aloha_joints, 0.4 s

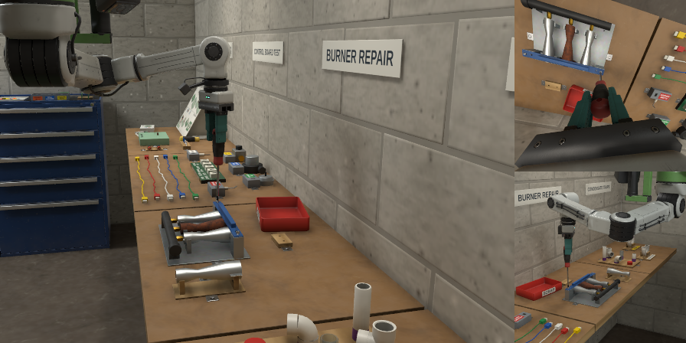R joints -82 81 79 100 -82 -102 -42, 720 238 242, 0 0 -100, -42 91 0, 31. Torso joints 475. Base. Camera 476 -1125 481, 25 94 -23, 97 -25 1
[-1.428, 1.408, 1.386, 1.754, -1.439, -1.777, -0.727, 0.33, 0.475, 0.000, 0.000, 0.000]

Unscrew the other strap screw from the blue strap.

[-1.426, 1.414, 1.399, 1.745, -1.442, -1.762, -1.709, 0.00, 0.475, 0.000, 0.000, 0.000]
